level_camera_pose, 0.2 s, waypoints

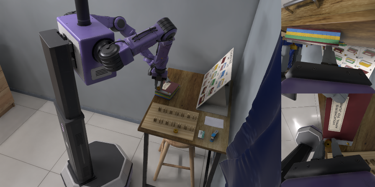R 134 921 1281, 0 100 0, 98 0 -21, 25. L 201 936 1381, 60 49 -63, 73 -1 69, 0. Base. Camera 992, 1 61 80, 100 -1 0
R533730570500600500598500479025 L550734595560549437573499569000 B500500500

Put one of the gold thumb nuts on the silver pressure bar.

R534731570499600500598501479015 L550735595560550437573500569000
